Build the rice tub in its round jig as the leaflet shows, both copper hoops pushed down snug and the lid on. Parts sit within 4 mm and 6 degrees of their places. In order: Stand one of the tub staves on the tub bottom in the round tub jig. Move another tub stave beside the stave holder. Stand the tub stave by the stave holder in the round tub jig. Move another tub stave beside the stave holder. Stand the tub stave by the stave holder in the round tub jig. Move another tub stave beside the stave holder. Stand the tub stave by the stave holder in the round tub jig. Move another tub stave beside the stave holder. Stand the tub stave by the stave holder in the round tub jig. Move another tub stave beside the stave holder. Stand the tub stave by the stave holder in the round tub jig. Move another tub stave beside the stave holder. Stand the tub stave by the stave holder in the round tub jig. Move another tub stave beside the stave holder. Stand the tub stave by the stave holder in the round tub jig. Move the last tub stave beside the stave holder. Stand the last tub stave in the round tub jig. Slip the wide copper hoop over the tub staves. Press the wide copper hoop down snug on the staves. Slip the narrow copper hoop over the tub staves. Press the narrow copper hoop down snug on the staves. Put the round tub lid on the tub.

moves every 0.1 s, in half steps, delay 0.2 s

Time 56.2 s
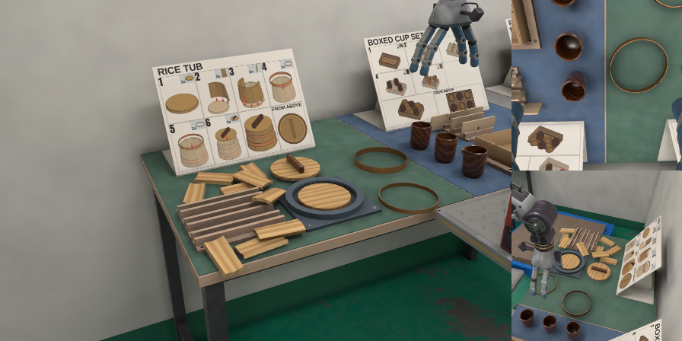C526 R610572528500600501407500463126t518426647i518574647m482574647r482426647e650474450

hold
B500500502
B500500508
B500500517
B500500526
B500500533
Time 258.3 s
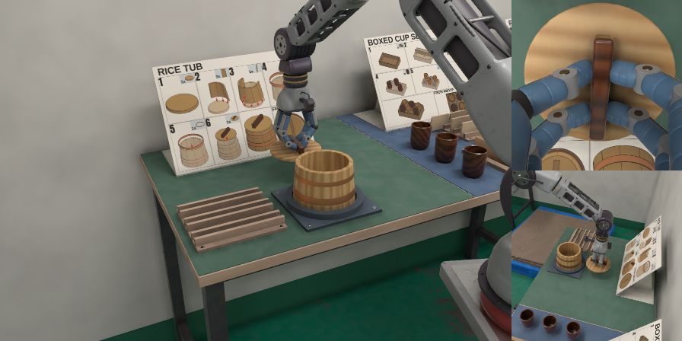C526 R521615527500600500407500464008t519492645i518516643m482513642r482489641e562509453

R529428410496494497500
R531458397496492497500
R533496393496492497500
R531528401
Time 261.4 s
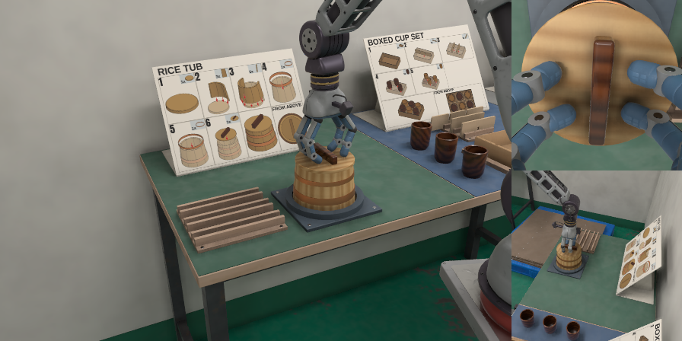C526 R534608488502600497410501456051t519464643i518532642m482530640r482472640e572487427

Rt499515503i500500501
Rt499520500i500499500
Rt500517497
R497508499t500494498i500497502m500497504r500503505
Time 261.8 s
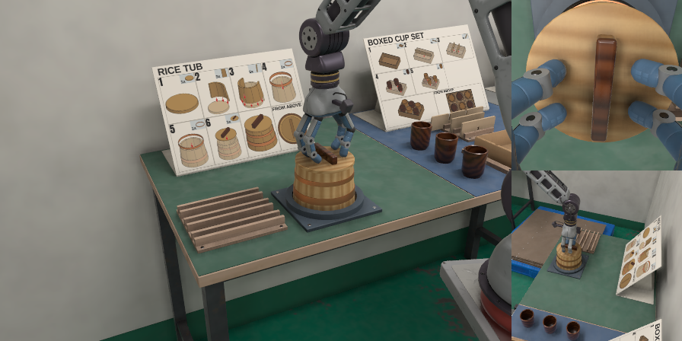C526 R534607488503600497410502456047t518471648i518534645m482534642r482466642e572487427

R499496498t500482498i500501502m500500504r500500504
R500478500t500473499i500504502m500504504r500496504
R503458496t500482499i500508501m500508502r500492501
R505442488t500490500i500511500m500510500r500490500
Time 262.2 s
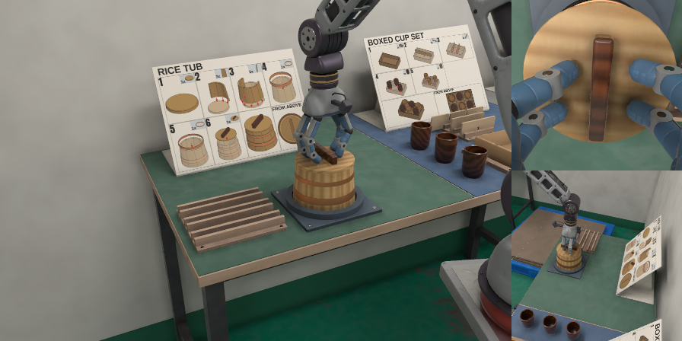C526 R534607488503600497410501456043t518473646i518533646m482533645r482467646e572487427

R510432472t500493501i500512500m500511500r500489500
R516428457t500492501i500512500m500512500r500488500
R522428447t500492501i500510500m500510500r500490500
R521430446
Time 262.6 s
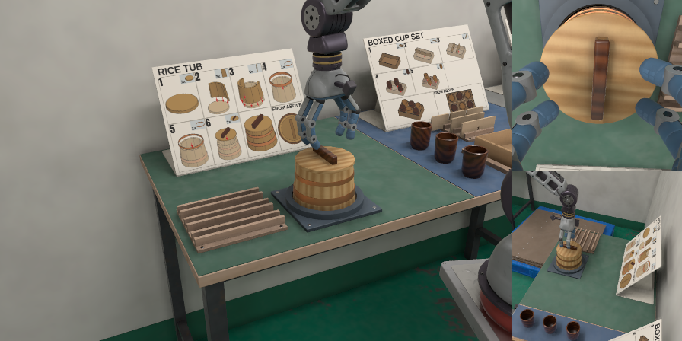C526 R535595485502600497410501456072t518455646i518543647m482543647r482457646e577483419

R518444454
R512460468
R507480483
hold
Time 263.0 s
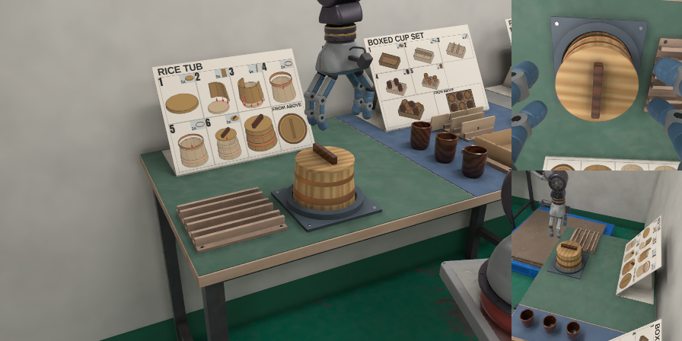C526 R539581474502600498410501456089t518447647i518553647m482552647r482448647e585477405

R500500500
hold
hold
hold
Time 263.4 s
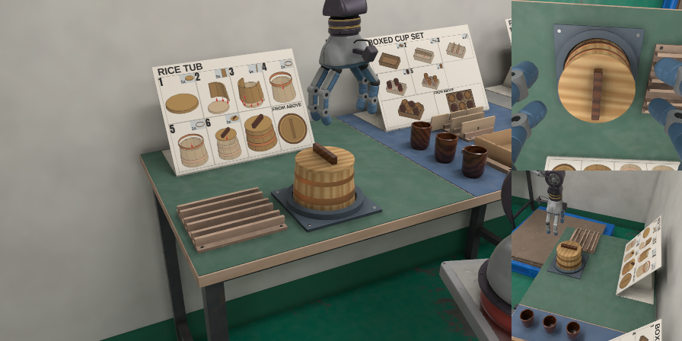C526 R540578472502600497410501456090t518447647i518553647m482553647r482447647e587476402

hold
hold
hold
hold
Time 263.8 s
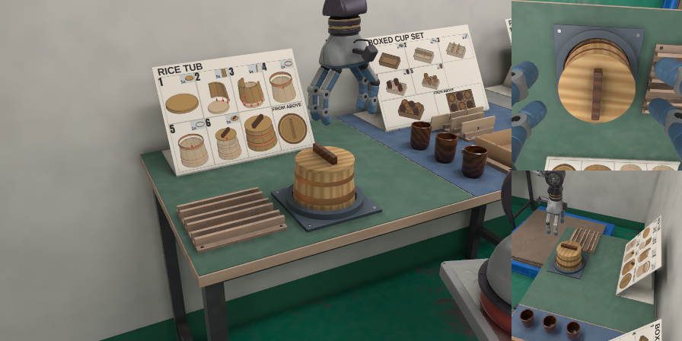C526 R540578472502600497410501456090t518447647i518553647m482553647r482447647e587476403

hold
hold
hold
hold
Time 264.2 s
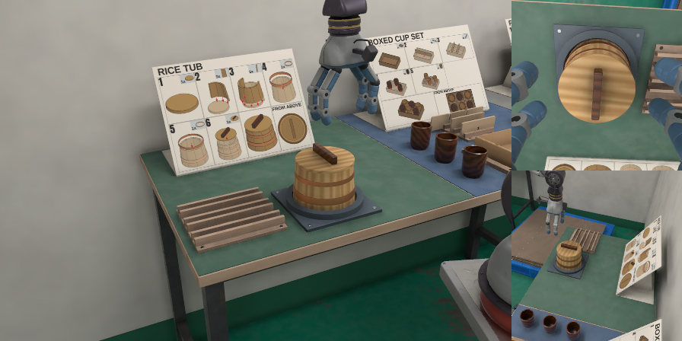C526 R540578472502600497410501456090t518447647i518553647m482553647r482447647e587476403

done
